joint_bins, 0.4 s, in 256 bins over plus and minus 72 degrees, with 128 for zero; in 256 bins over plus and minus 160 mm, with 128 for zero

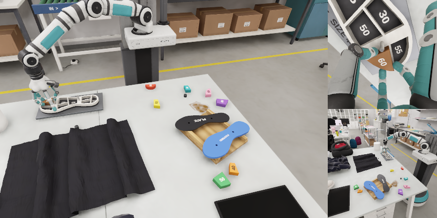R joints 59 65 54 0 61 24, 427 -609 57, 0 0 -100, 12 -99 0, 44, tips 0 -28 147, 106 -35 135, 19 26 146, -18 25 147, -103 -33 137. Torso joints 715. Base. Camera 1434 -246 765, -72 22 -66, 27 96 2

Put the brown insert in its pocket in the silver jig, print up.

128 128 128 128 128 128 47 128 128 128 128 128 128 128 128 128 128 128 128 128 128 128 128 128 128 128
